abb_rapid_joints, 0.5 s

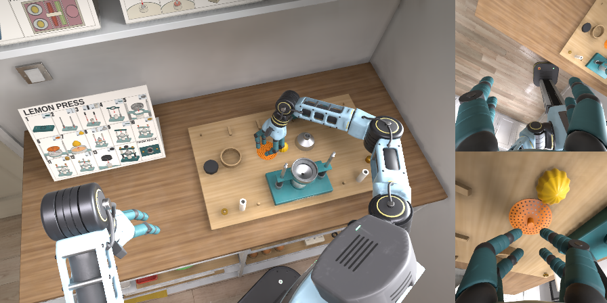R joints 66 61 -77 82 -81 75 16, 508 -309 922, -1 34 -94, -100 -1 0, 26, tips 19 -21 131, 19 21 131, -19 21 131, -19 -21 131. L joints 160 35 -129 73 -42 115 -61, 412 260 1386, 0 0 -100, 0 -100 0, 112, tips 19 66 131, 19 -66 131, -19 -66 131, -19 66 131. Torso joints 753. Base. Camera 173 210 2047, 33 -32 -89, -69 -72 0
T_ROB_R: MoveAbsJ [66.3,61.0,-76.8,81.9,-80.7,74.8,15.6], vmax, fine, tool0;
T_ROB_R: g_MoveTo 26.0;
T_ROB_R: Set_thumb [18.5,-21.2,131.1];
T_ROB_R: Set_index [18.6,21.0,130.8];
T_ROB_R: Set_middle [-18.6,21.1,131.0];
T_ROB_R: Set_ring [-18.6,-20.5,130.8];
T_ROB_L: MoveAbsJ [160.1,34.9,-128.6,72.6,-41.8,115.3,-60.8], vmax, fine, tool0;
T_ROB_L: g_MoveTo 111.7;
T_ROB_L: Set_thumb [18.6,66.1,131.1];
T_ROB_L: Set_index [18.6,-66.1,131.0];
T_ROB_L: Set_middle [-18.6,-66.1,131.0];
T_ROB_L: Set_ring [-18.6,66.1,131.0];
Set_torso [752.8];
Set_base [0.0,0.0,0.0];

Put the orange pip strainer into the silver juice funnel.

T_ROB_R: MoveAbsJ [65.0,60.0,-77.2,80.7,-81.1,73.1,14.9], vmax, fine, tool0;
T_ROB_R: g_MoveTo 26.4;
T_ROB_R: Set_thumb [18.5,-21.5,130.7];
T_ROB_R: Set_index [18.6,21.3,130.9];
T_ROB_R: Set_middle [-18.6,21.4,131.1];
T_ROB_R: Set_ring [-18.6,-21.5,131.1];
Set_base [0.0,-0.1,0.0];
